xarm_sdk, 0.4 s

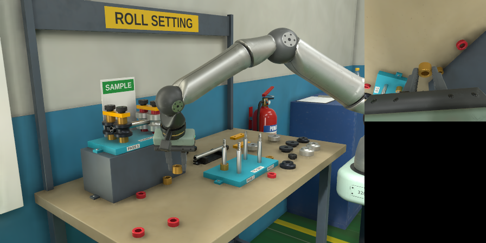R 478 -437 952, -31 -23 -92, 57 -82 1, 29. Base. Camera 1135 193 1272, -72 -66 -20, -67 74 -3
arm.set_servo_cartesian([478.4, -437.3, 951.5, 179.4, 22.6, 34.7])
arm.set_gripper_position(223)
base.move(0.0, 0.0, 0.0)

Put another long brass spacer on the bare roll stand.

arm.set_servo_cartesian([371.4, -410.3, 991.4, 180.4, 23.2, 15.1])
arm.set_gripper_position(146)
base.move(-0.1, 0.0, 0.0)
